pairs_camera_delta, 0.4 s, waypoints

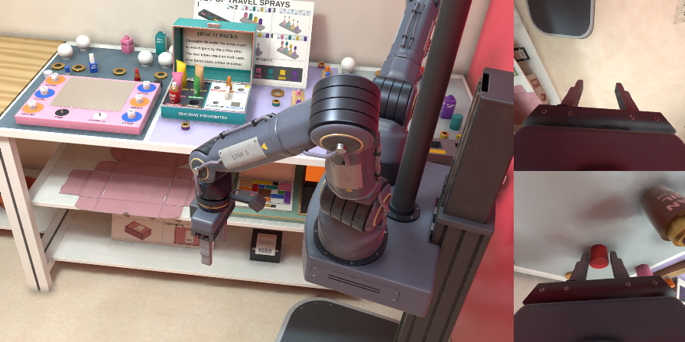R 460 -304 1993, -27 51 82, -83 32 -47, 40. L -88 157 1144, -5 79 61, -35 56 -76, 60. Base. Camera 1749, 5 -79 -61

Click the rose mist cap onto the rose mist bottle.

R: position x=-1 y=-4 z=-3 rotation rx=-0.1 ry=+0.0 rz=+0.0 grip=-40 | L: position x=+0 y=+0 z=+0 | base forward=+0 left=+0 turn_left=+0.0
